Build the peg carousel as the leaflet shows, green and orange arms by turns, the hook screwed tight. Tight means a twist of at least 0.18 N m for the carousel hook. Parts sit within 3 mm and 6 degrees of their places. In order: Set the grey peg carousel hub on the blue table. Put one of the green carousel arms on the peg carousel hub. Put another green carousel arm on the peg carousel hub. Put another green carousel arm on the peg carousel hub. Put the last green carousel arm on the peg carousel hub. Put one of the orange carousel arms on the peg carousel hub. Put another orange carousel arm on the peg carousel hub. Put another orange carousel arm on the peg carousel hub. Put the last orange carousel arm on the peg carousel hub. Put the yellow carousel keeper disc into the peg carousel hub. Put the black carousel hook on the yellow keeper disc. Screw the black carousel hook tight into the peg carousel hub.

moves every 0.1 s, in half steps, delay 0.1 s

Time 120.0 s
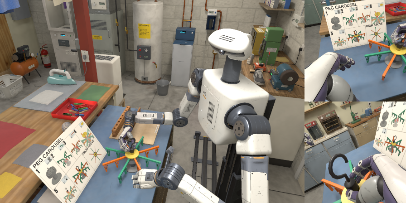C531 R470720489547549427420489442021t516528625i523566625m506563626r490543556l478542551e547703541 L496697416509587549599500483096t515512623i521394624m504394625r487393622l472396602e585686352

R506502502500542500500t500513496i499492497m500492496
R508502503500544500500m500492497e581510488
R508502503498544499500i499493498e580504500
R508502503498544499500t500514496e578498506
R509502502500542500500e574496505
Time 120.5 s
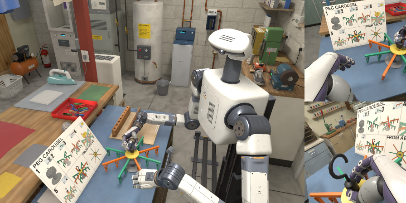C531 R471720489519550415404489473021t515528624i523565625m507562625r490543556l478542551e566706539 L496697416509587549599500483096t515512623i521394624m504394625r487393622l472396602e585686352

R509502502500542500500e573494502
R507502500500540500500e566494499
R504502501497528500500
hold
R500502500
